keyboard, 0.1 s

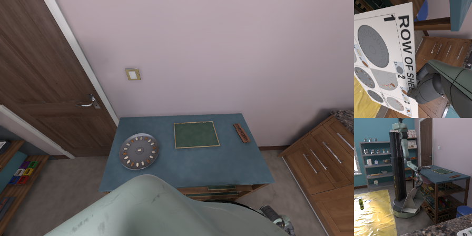R 578 958 -32, 40 56 -72, 59 44 67, 0, tips 20 49 148, 27 64 151, 5 65 149, -16 59 146. Base. Camera 1737, 0 76 65, 100 0 0

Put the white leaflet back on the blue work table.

> r4
